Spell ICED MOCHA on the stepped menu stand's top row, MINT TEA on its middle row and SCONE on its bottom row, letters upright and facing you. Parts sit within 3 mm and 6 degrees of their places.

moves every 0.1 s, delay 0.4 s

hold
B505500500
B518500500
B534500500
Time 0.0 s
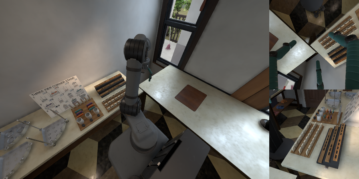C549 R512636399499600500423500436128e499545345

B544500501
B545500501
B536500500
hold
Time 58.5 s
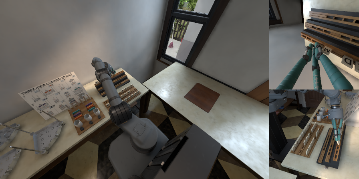C549 R438666460529579554512553416011e445599369

R496501502503500499500
R494501503
R493501504501499500500
R492501505502499500500
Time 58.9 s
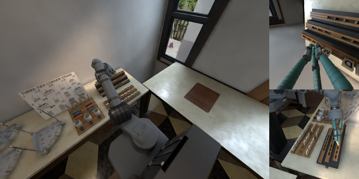C549 R438667460532576557514555418011e443601368

R492501505
R491501506502499501500
R492502505502499501500
R494504502503499500500
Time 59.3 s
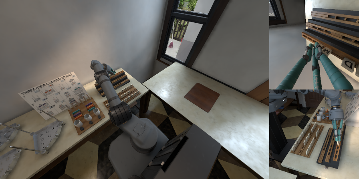C549 R437667461533574558515557419011e441604369

R496503501
hold
hold
R500501501500500500500
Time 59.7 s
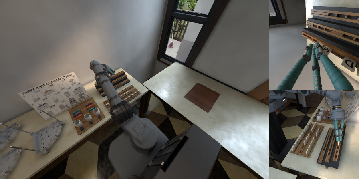C549 R435668462535573559515558420012e441606369

hold
hold
hold
R500500500500500500500
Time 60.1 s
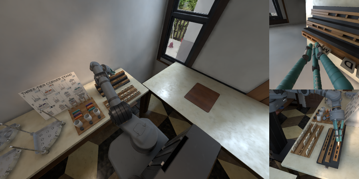C549 R435668462535572560515559421012e440606368

hold
hold
hold
R500500501500500500514
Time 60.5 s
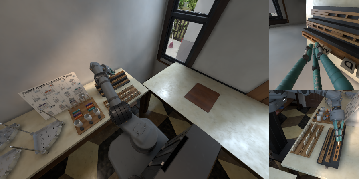C549 R436668462535572560515559421012e440606368

hold
hold
hold
hold
hold
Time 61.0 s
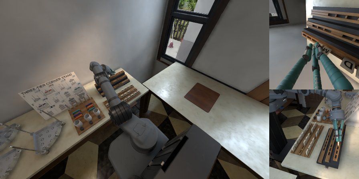C549 R436668462535572560515559421014e441606368

hold
R498494501500499501500
R497486501
R502485492
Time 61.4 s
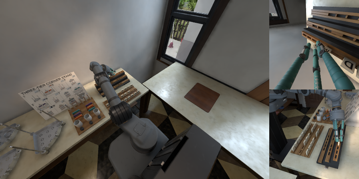C549 R436668462535572560515559421026e441606368

R510489480498500499500
R519496466497500497500
R525502458497500495500
R527508455496501495500
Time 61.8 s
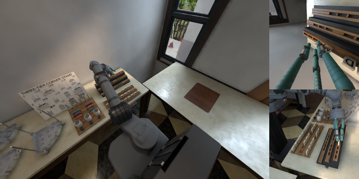C549 R435664462534572561515559421026e441601366

R527511455495502495500
R528513456495502495500
R527515456496501494500e505493473
R527515456496501494500
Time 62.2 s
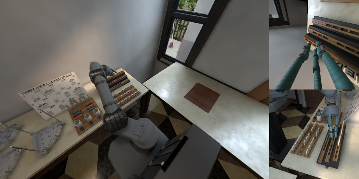C549 R444663447537572558518556419026e441588354

R526515456496502495500
R527516457495502495500
R527517457495502494500
R526516457496501494500
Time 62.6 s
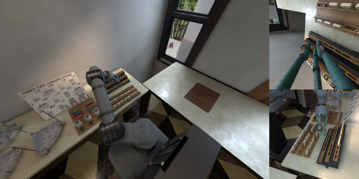C549 R455669428542573554522549416026e444584341

R525516457496501495500
R524515461496502496500
R521514466496502496500
R516511473497501496500
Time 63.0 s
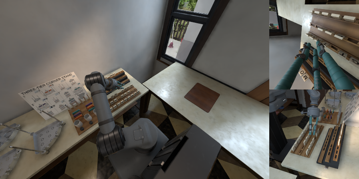C549 R467676409549573549524543413026e447582333

R511507480498501497500
R506504489
hold
R501500500499500500500
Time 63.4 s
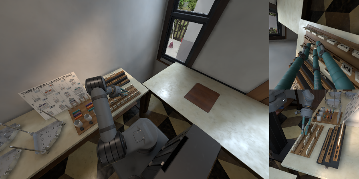C549 R476682393553572545525537410026e450582327

hold
R500500500
R500501501
R503507503e503507501
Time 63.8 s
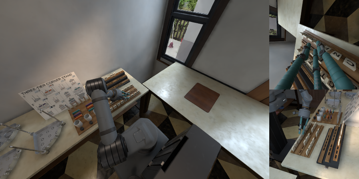C549 R479684389555572543525536410026e450582326

R507513504e505512503
R508513504
R505510503
R503506502
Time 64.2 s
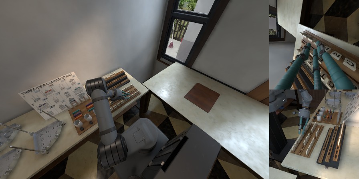C549 R479684389555572543525535410026e451584327

hold
hold
hold
R500500500500500500483
